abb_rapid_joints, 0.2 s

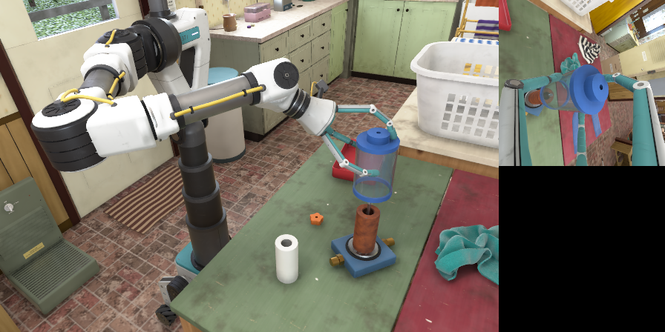R joints 88 57 -84 114 -120 46 -83, 635 -73 340, 69 43 -58, 70 -59 40, 86, tips 0 -51 198, 38 23 198, -47 26 199. Torso joints 439. Camera 785 -776 771, -48 68 -56, 84 54 -7
MoveAbsJ [87.6,57.0,-84.3,114.3,-119.5,45.6,-83.1], vmax, fine, tool0;
g_MoveTo 86.1;
Set_thumb [0.0,-51.1,198.3];
Set_index [37.6,22.5,198.3];
Set_middle [-46.7,25.8,199.3];
Set_torso [438.9];

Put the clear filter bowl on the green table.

MoveAbsJ [87.7,51.5,-84.1,113.1,-121.0,48.3,-80.8], vmax, fine, tool0;
g_MoveTo 71.1;
Set_thumb [-1.0,-14.1,192.3];
Set_index [0.7,0.5,188.3];
Set_middle [3.3,-4.2,185.3];
